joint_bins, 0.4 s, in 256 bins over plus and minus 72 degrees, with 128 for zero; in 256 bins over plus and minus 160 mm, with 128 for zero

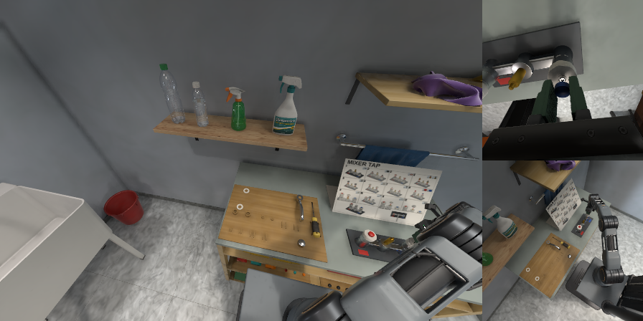R joints 52 61 59 0 60 -52, 432 -470 137, 0 0 -100, 1 -100 0, 21. Torso joints 554. Base. Camera 21 184 808, 72 16 -68, 21 -98 0

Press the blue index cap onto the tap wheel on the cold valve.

128 130 128 128 126 128 29 128 128 128 128
